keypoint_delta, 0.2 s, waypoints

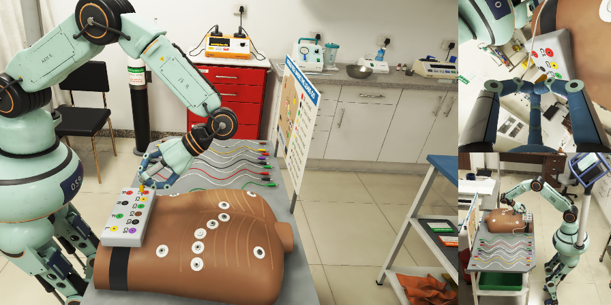R -190 458 618, -77 61 -17, 46 35 -82, 0, tips 0 -9 133, 7 3 131, -6 5 133. Base. Camera 631, 3 50 86, 100 -6 0

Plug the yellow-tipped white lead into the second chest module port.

R502501499500500504500501504t500506497i495498497m508494494 B500500500
